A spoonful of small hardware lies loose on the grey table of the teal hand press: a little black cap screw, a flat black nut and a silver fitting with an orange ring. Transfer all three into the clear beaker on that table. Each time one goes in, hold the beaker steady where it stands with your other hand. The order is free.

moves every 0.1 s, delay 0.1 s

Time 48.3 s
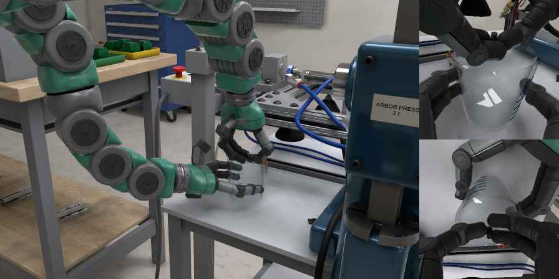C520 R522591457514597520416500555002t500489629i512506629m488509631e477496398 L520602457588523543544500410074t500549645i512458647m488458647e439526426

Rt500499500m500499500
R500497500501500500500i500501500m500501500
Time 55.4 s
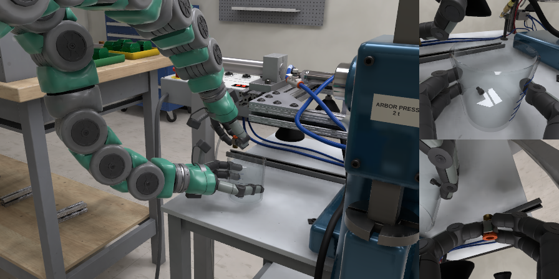C520 R515588478531590530446492583011t500484630i512511630m488513631e469493405 L520602457588522543544500410074t500549645i512458647m488458647e439526426

R507490456495485512500
R513498465498487511500
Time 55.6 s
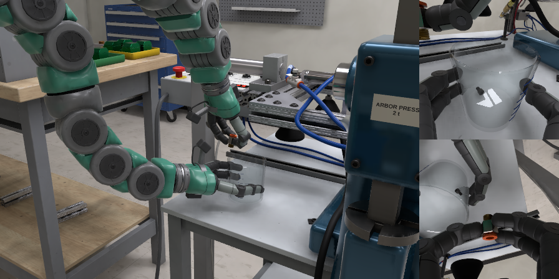C520 R515584468521593529437490577011t500484630i512511630m488513631e475487398 L520602457588522543544500410074t500549645i512458647m488458647e439526426

R516508472499490510500
R514513481499493507500
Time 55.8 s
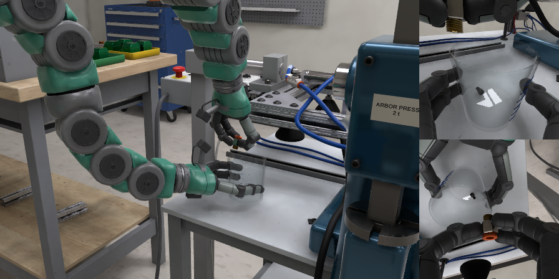C520 R518585461512595529432486572010t500484630i512511630m488513631e482487394 L520602457588523543544500410074t500549645i512458647m488458647e439526426

R509515490500496504500
R504512496500499502500
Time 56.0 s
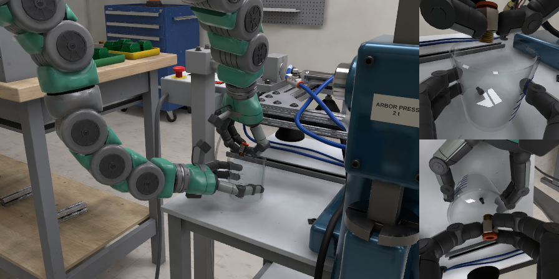C520 R520587458506595529429483569010t500484630i512511630m488513631e485489392 L520602457588523543544500410074t500549645i512458647m488458647e439526426

R502506499
hold
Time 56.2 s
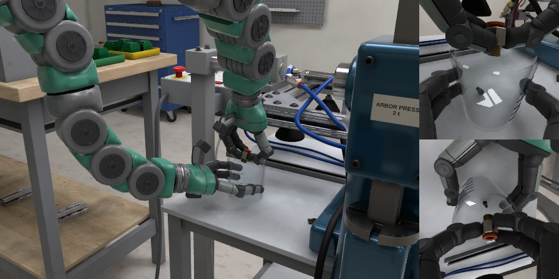C520 R521589457505595529429482569010t500484629i512511630m488513631e486490393 L520602457588523543544500410074t500549645i512458647m488458647e439526426

hold
R500500500t500502499i500499500m500497499
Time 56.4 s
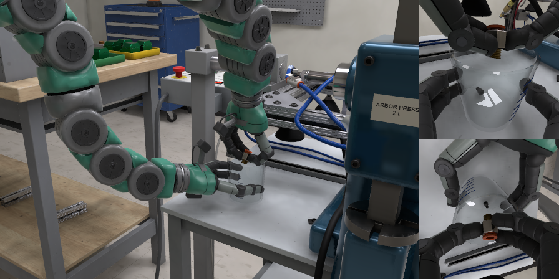C520 R521589457505596529429483569010t500484629i512511630m488513631e486490393 L520602457588523543544500410074t500549645i512458647m488458647e439526426

R500499500t500501500i500499500m500499500
R502495498500501500500t500499500i500501500m500501500
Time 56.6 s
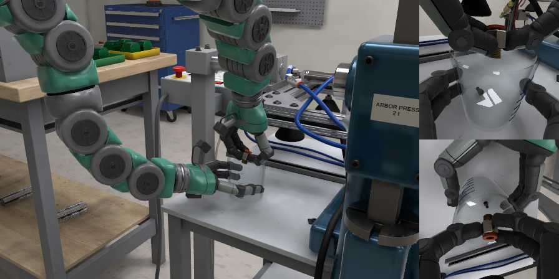C520 R521589457505596529430483569011t500484630i512511630m488513631e486490393 L520602457588523543544500410074t500549645i512458647m488458647e439526426

R504491494500504500500t500498500i500502500m500502500
R507492489500507501500t500498499i500503499m500502499
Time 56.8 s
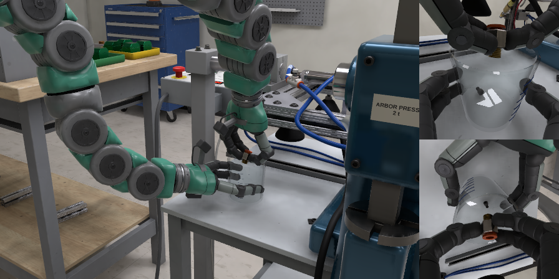C520 R522588457506596529430483570013t500483630i512512630m488514631e486488392 L520602457588523543544500410074t500549645i512458647m488458647e439526426

R510495484500510501500t500497500i500504500m500503500
R513498480500514501500t500494500i500508500m500507500
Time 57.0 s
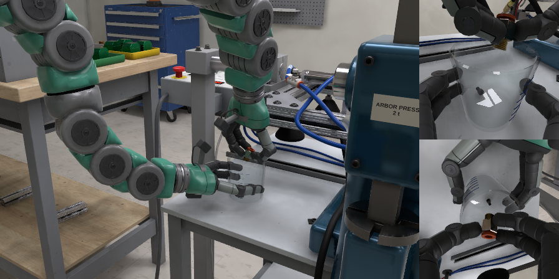C520 R523587454506596529435482574015t500482630i512513630m488515631e487487390 L520602457588523543544500410074t500549645i512458647m488458647e439526426

R515499479500516500500t500496500m500506500
R517500478500518500500
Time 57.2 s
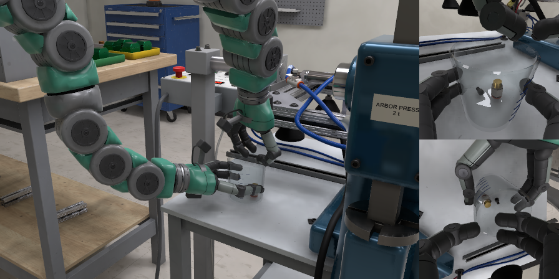C520 R526587450509596528443482580022t500479630i512517630m488519631e488485387 L520602457588523543544500410074t500549645i512458647m488458647e439526426

R517502477499519500500
R518506478498520500500
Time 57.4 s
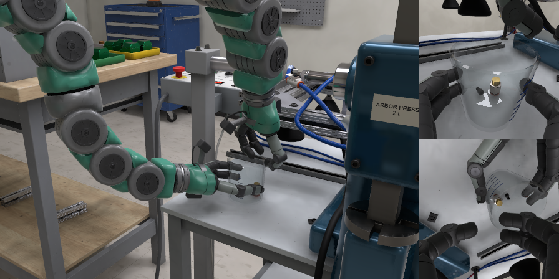C520 R530587445513596527454482587026t500477629i512520630m488521631e489484385 L520602457588523543544500410074t500549645i512458647m488458647e439526426

R520509480498520499500
R522514482498519499500
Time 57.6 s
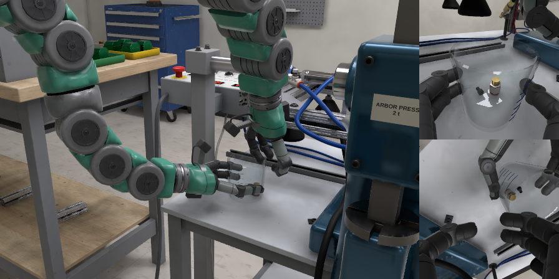C520 R534588441516596523467483593026t500477629i512521630m488521631e490485384 L520602457588523543544500410074t500549645i512458647m488458647e439526426

R523517483498519499500
R521520484498519499500
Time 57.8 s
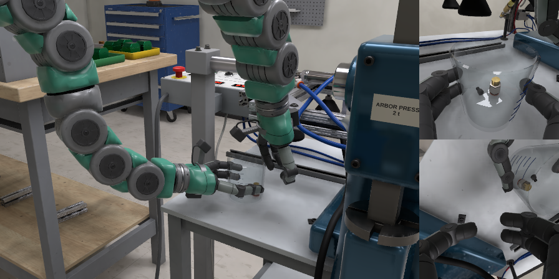C520 R539591437520596519480485597027t500477629i512521630m488521631e492488385 L520602457588523543544500410074t500549645i512458647m488458647e439526426

R518521485499519499500t500501500
R514522486499520499500
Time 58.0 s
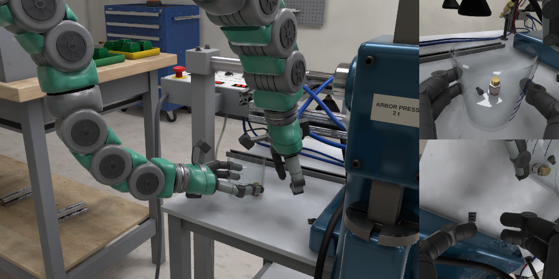C520 R543595434523596515494486599026t500477629i512521630m488521631e494491385 L520602457588523543544500410074t500549645i512458647m488458647e439526426

R511520489499520500500
R508515493499518500500
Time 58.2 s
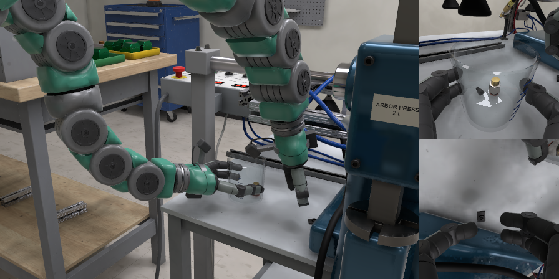C520 R546600431525596511508486599026t500478629i512521630m488521631e495495386 L520602457588523543544500410074t500549645i512458647m488458647e439526426

R508510496498516500500
R508507498498514500500
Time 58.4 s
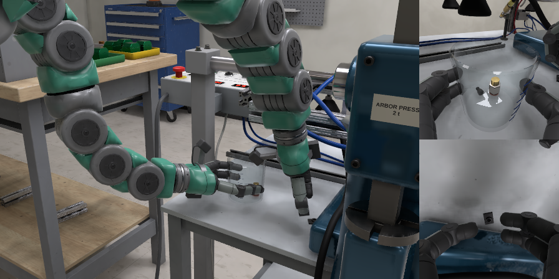C520 R548603429526596507521487597026t500478629i512521630m488521631e496498388 L520602457588523543544500410074t500549645i512458647m488458647e439526426

R509507499498511500500
R511506499498508500500
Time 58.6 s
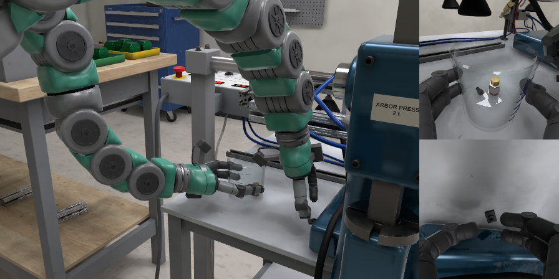C520 R550604429526596503530489595026t500478629i512521630m488521631e497501389 L520602457588523543544500410074t500549645i512458647m488458647e439526426

R512503500
R508501500500502500500
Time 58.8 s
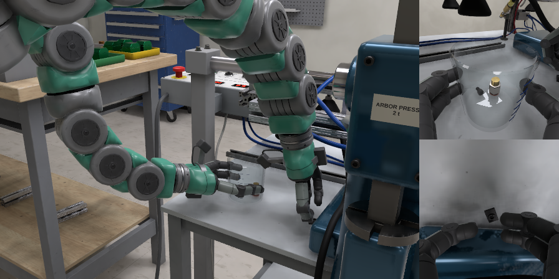C520 R552605429526597500535490593026t500478629i512521630m488521631e498503390 L520602457588523543544500410074t500549645i512458647m488458647e439526426

R503501500
hold
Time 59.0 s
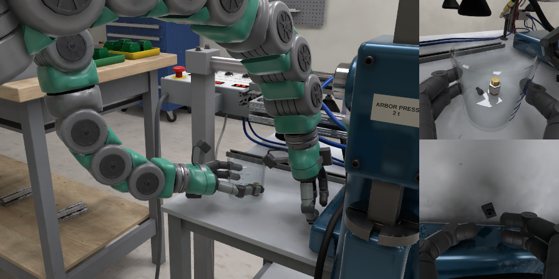C520 R554606429526597500536490593026t500478629i512521630m488521631e499504390 L520602457588523543544500410074t500549645i512458647m488458647e439526426

hold
R500503500
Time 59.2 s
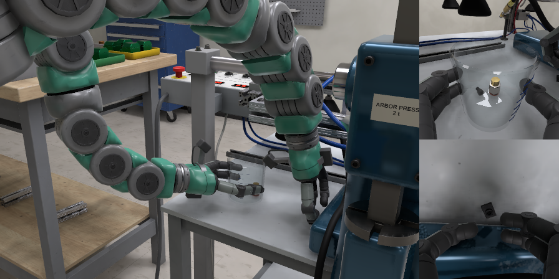C520 R554606429526597500536490593026t500478629i512521630m488521631e499504390 L520602457588523543544500410074t500549645i512458647m488458647e439526426

R500506501
R500508501
